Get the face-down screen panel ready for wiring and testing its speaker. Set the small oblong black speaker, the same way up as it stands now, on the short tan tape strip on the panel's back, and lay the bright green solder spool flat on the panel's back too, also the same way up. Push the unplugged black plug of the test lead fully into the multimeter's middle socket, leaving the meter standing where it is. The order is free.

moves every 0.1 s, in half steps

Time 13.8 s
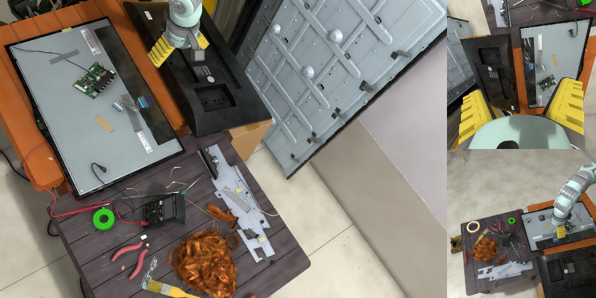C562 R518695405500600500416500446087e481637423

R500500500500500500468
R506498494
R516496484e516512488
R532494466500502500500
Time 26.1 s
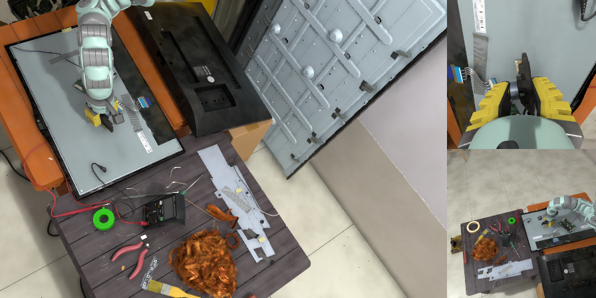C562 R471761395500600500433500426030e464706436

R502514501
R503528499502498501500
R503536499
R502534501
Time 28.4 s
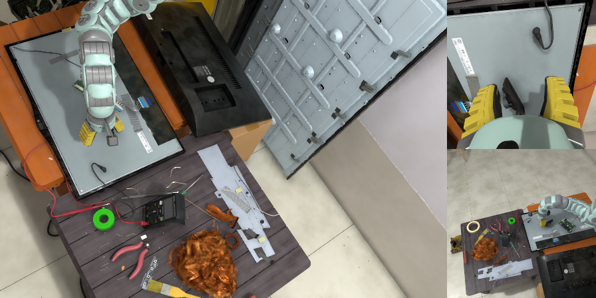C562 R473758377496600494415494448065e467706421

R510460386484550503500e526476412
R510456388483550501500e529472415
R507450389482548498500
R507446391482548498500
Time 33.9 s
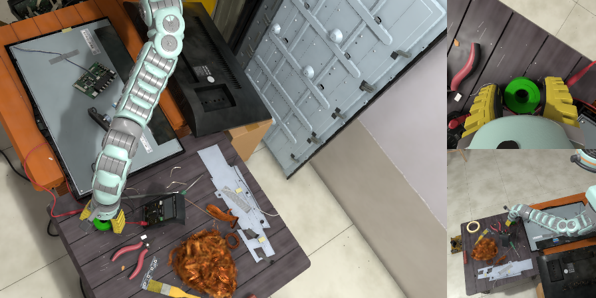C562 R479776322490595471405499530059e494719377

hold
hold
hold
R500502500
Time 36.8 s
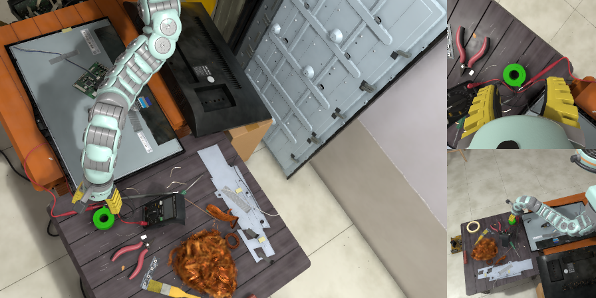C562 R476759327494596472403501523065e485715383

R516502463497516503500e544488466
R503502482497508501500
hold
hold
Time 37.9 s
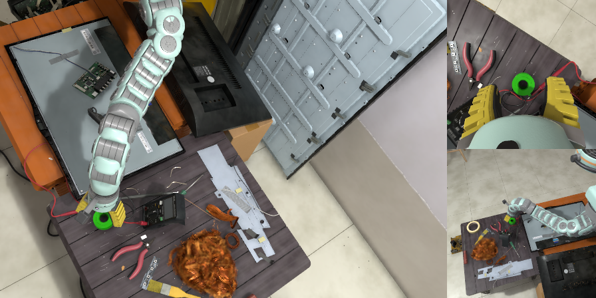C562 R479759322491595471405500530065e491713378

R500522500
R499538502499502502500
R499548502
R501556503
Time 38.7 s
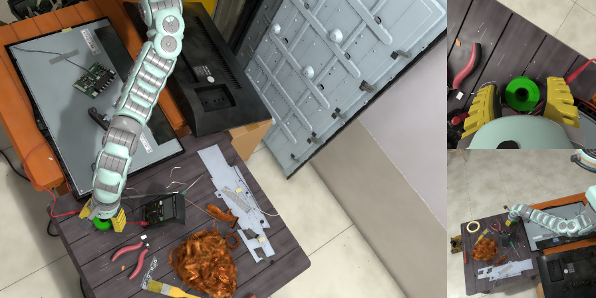C562 R479776322490595471405499531065e493720377

R498514499
hold
hold
R500500500500498500477
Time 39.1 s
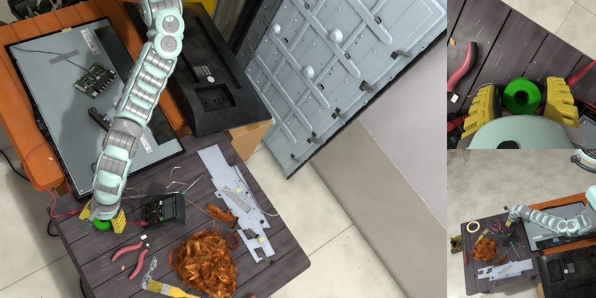C562 R479777322489595471405499531065e494720377

hold
hold
hold
hold
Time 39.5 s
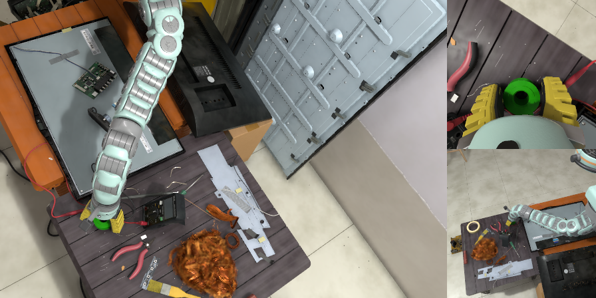C562 R478777322489595471405499530055e493720377

hold
hold
hold
hold
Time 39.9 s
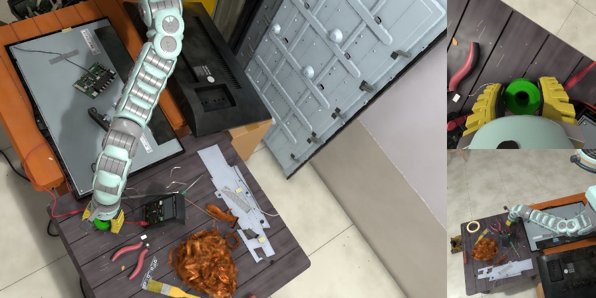C562 R479777322490595470405499530050e493720377

hold
R499492504
R499478504
R500456500
R497440501
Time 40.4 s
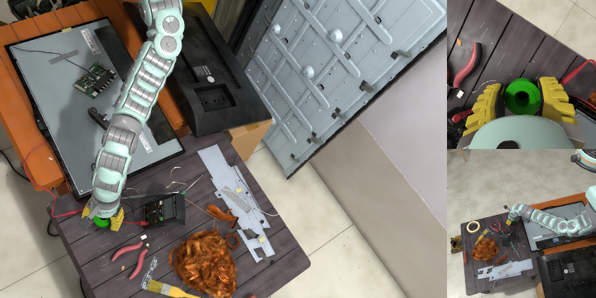C562 R479773323490595471405499530050e493719378

R493436515501494498500
R484444537503486499500
R474464563507476498500
R469480578507468498500
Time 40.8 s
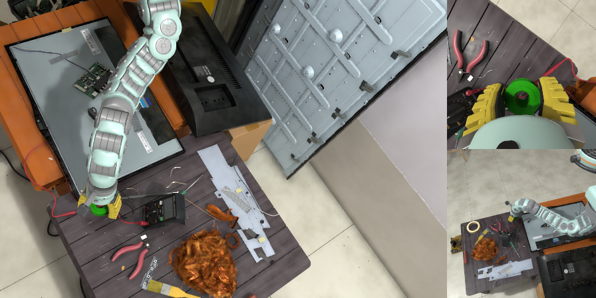C562 R476761329492595471402499521050e483718385

R468488590507462498500
R468492597506458495500
R465494606506456495500
R463498612504452495500e418490608
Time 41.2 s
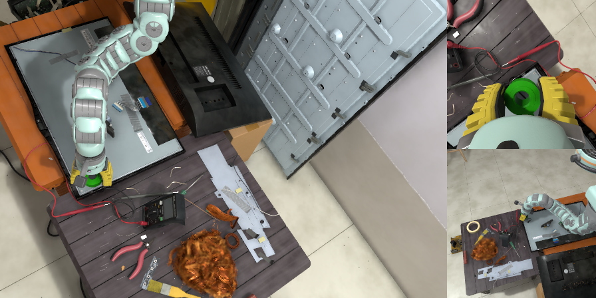C562 R469759349500596472400498493050e465719403

R462500614499452496500
R464502608497456495500
R468502595495460494500
R477502573497468495500e477518573
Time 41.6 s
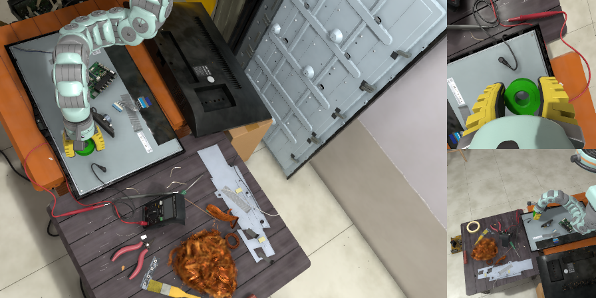C562 R462759370510596472407499463050e453718425

R485502548497478497500e490524545
R491500522e496518520
hold
hold
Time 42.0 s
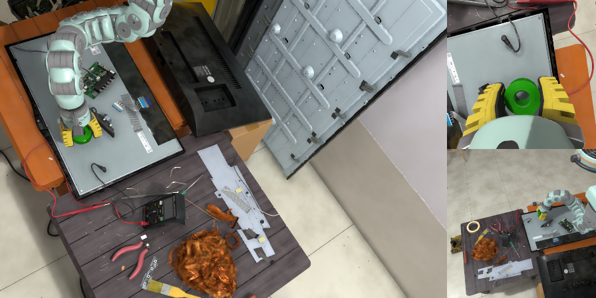C562 R459760377514595472411500454050e452721431

hold
hold
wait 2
R498508499
R497520501
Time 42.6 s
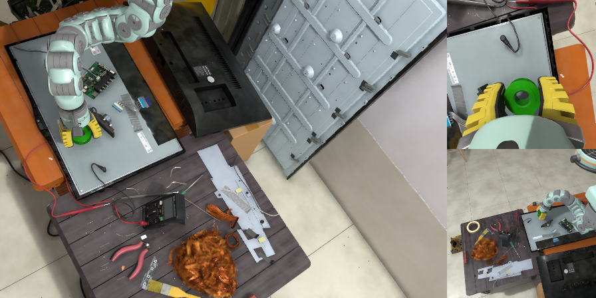C562 R459761376514595472411500454050e452722431

R497534501499498502500
R497542501
R498538499
R500528500
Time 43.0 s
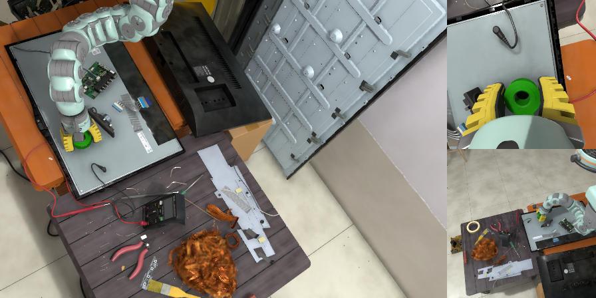C562 R459768377514595472411499454050e454725432

R500516500
R500508500499500502513
hold
hold
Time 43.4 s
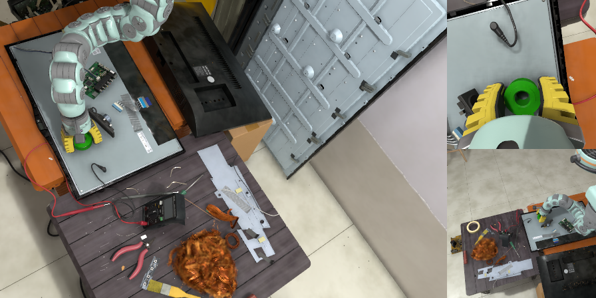C562 R459770377513595472411499454050e455726432

hold
hold
hold
hold
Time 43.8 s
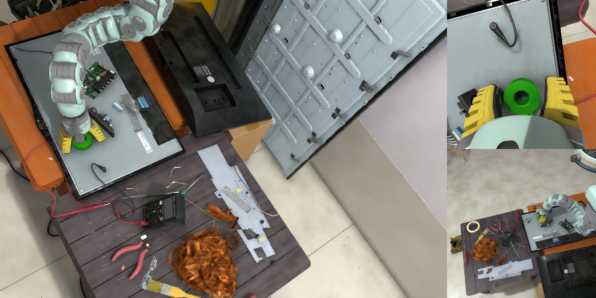C562 R459770377513595472411499454066e455726432

hold
R500490500
R501480498500500500460
R508466488497492497460
R520458477495482494460
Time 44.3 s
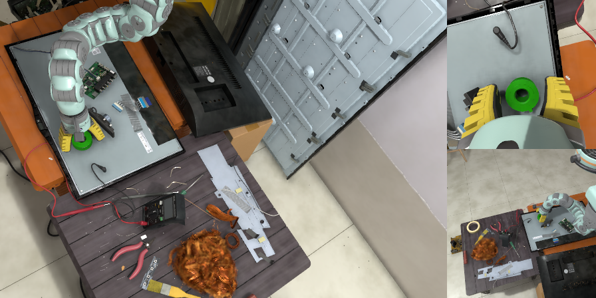C562 R459766376514595471412499452063e454725431

R538460458491466489460
R555470440486452483463e500494441
R562478429483442482500e505490430
R559484431483444482500
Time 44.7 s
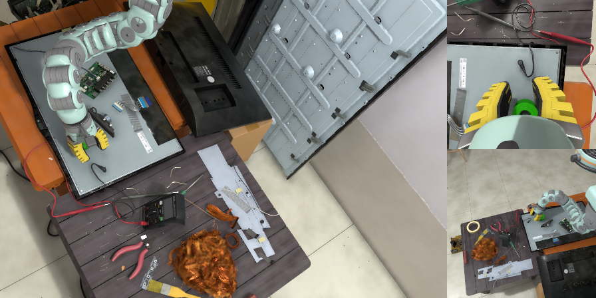C562 R469760365532590471431502428032e454723420

R548490446485456487500
R534494465490470491500e511500459
R517500486495486496500e504496487
Re503492499
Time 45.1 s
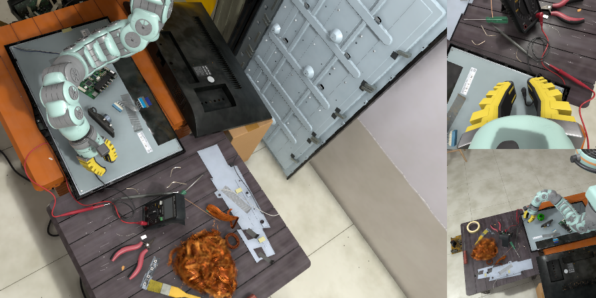C562 R477758357546585473450500414022e456723411

hold
hold
hold
hold
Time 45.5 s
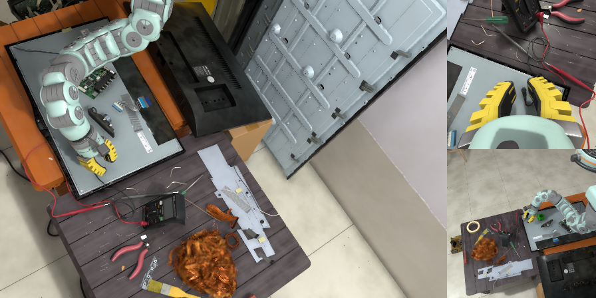C562 R477758357546585473450500414022e456723412

hold
R500500500
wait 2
R498514499
R497530501
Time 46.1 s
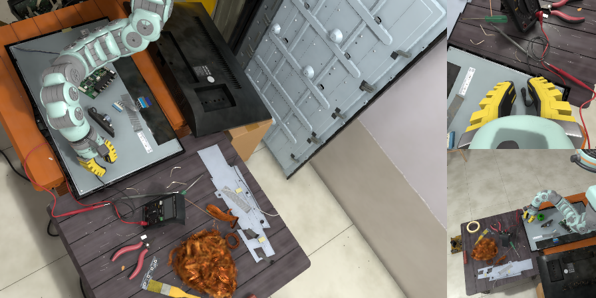C562 R476760357546585473449500414022e456723412

R497544503
R497546503
R499536502
R500520500
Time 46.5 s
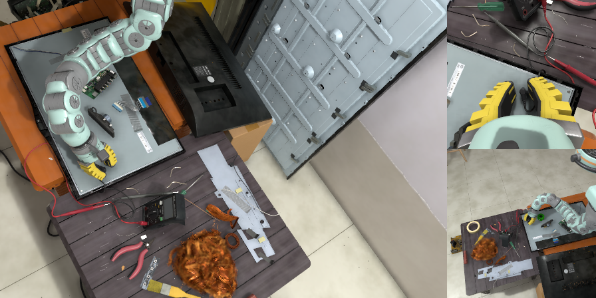C562 R476768358546585473449500414022e458728412

R500508500
R498502499
hold
R500500500500502500478
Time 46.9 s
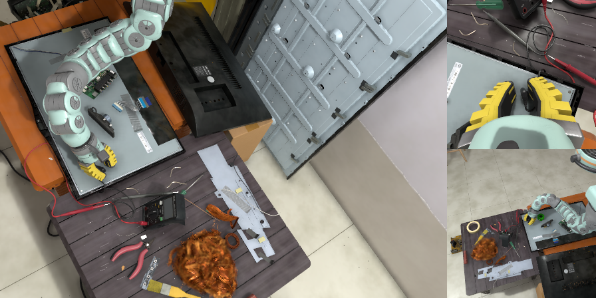C562 R476768357546585473449500414022e458728412

R500500500
R500500500500500500500
hold
hold
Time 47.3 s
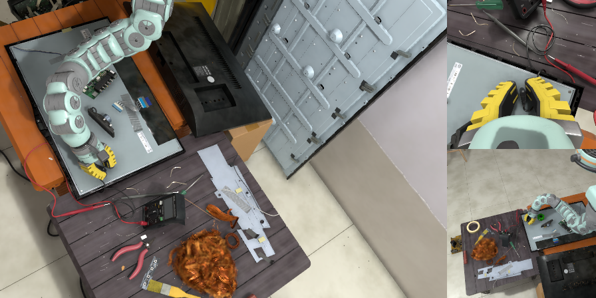C562 R476768357546585473449500414011e458728413

hold
hold
hold
hold
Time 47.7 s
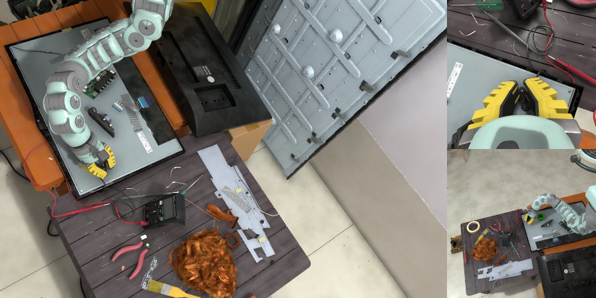C562 R476768358546585473449500414007e458728413

hold
hold
hold
hold
R500500500497492501500
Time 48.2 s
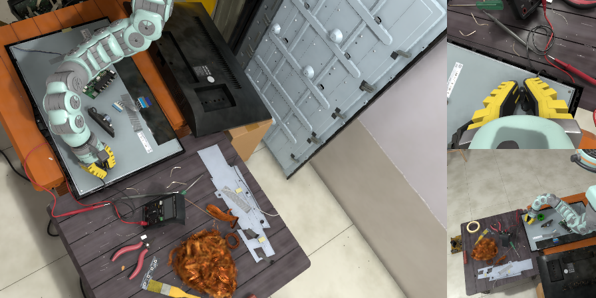C562 R476768358546585473449500414007e458728413

R500498500497484503500
R498496499494472505500
R500496500494464505500
R502498501494460506500
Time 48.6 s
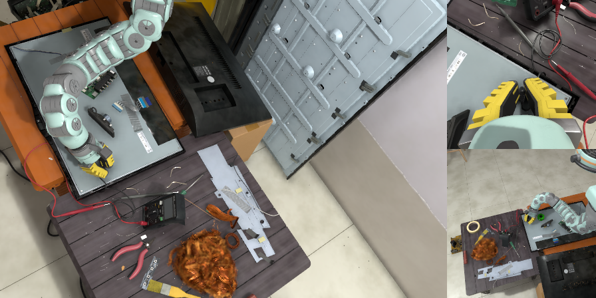C562 R476767358548585479468495405007e458727410

R502502501494462506500
R501504503496468505500
R499502502497476503514
R500502500
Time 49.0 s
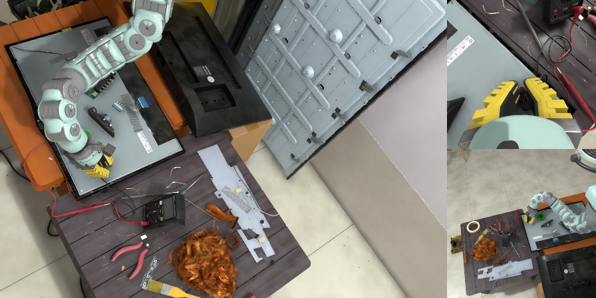C562 R476768358549586486488491401007e459726405

hold
hold
hold
hold
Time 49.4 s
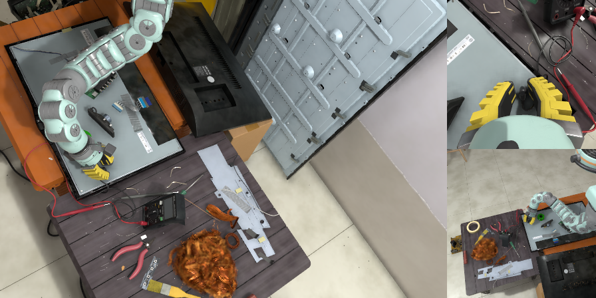C562 R476768358549586486488491401022e459726405

hold
R500500500501502496500
R500500500501504490500
R500500500503506484500
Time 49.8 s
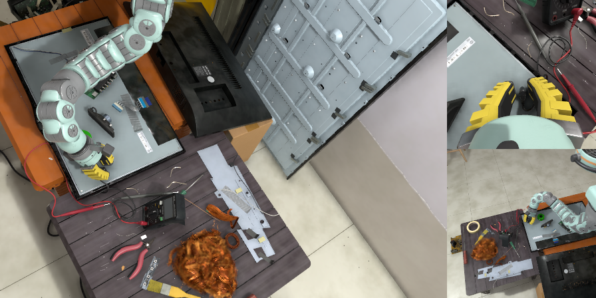C562 R476768358552584486486492401022e459726405

R500500500505510478500
R501500498503510476500
R501498498503510476500
R500500500504508480500
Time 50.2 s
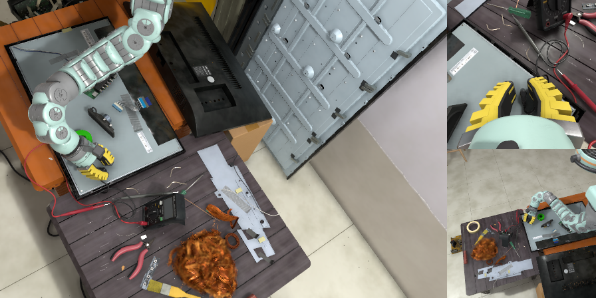C562 R476768357564575484479498402022e457728404

R502500501502506486500
hold
hold
hold
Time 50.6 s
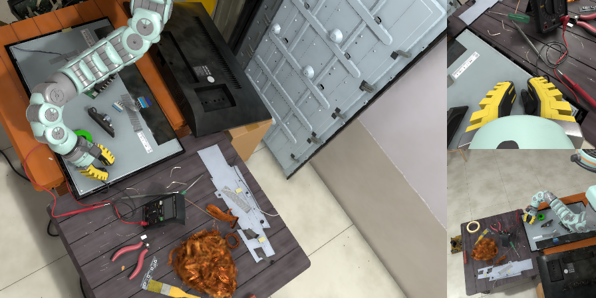C562 R476768358567572484477499403022e457728404

hold
hold
hold
R500500500
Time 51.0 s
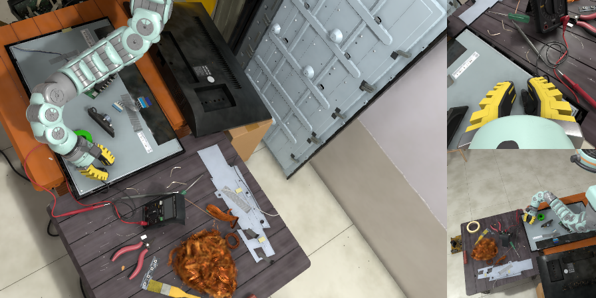C562 R476768358567572484477499403022e457728404

hold
hold
R500500500499500496500
R500500500500500494500
